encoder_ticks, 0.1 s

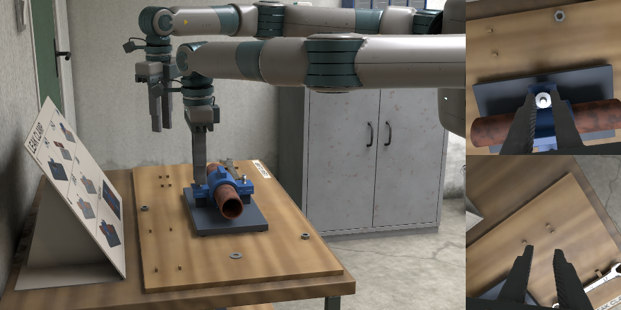R joints 94 41 -91 68 -88 93 -107, 733 -381 959, -1 0 -100, -73 -69 1, 30. L joints 91 -7 -96 55 -86 85 59, 684 -130 900, 0 0 -100, -5 -100 0, 21. Torso joints 667. Base. Camera 918 1166 1342, -22 -93 -29, -97 23 -1
3117,2519,1013,2818,1046,3104,831,30,3083,1966,956,2670,1073,3018,2714,21,667,0,0,2048

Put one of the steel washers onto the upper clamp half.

3117,2519,1013,2818,1046,3104,831,30,3074,1965,952,2668,1068,3009,2713,0,667,0,0,2048
